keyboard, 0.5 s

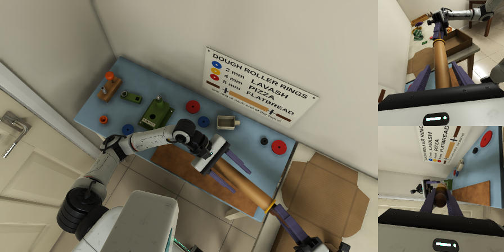R 285 926 59, -58 10 81, 5 100 -8, 33. L 168 929 155, 71 51 -49, -65 20 -73, 70. Base. Camera 1130, 0 94 35, 100 0 0

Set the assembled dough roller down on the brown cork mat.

R> a1 w1 x33 L> d8 f19 s3
